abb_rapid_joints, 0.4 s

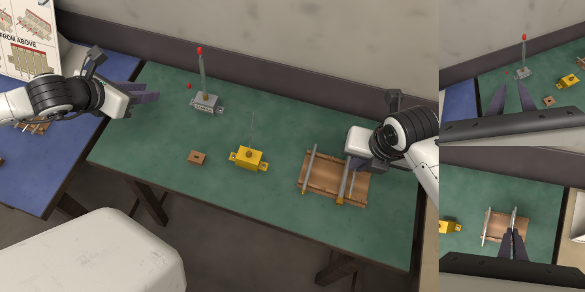R joints 111 47 -104 83 98 -81 35, 578 -294 92, 22 4 -97, 0 -100 -4, 6. L joints 129 56 -118 111 -97 51 -138, 586 215 173, 67 -22 -71, -31 -95 0, 32. Torso joints 205. Camera 174 -123 797, 45 18 -87, 31 -95 -4
T_ROB_R: MoveAbsJ [110.9,47.3,-104.5,82.7,98.4,-81.0,34.7], vmax, fine, tool0;
T_ROB_R: g_MoveTo 5.8;
T_ROB_L: MoveAbsJ [128.9,55.8,-118.0,111.0,-97.1,50.9,-137.7], vmax, fine, tool0;
T_ROB_L: g_MoveTo 31.9;
Set_torso [204.6];

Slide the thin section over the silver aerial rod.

T_ROB_R: MoveAbsJ [113.9,52.4,-101.8,96.5,92.0,-74.4,42.0], vmax, fine, tool0;
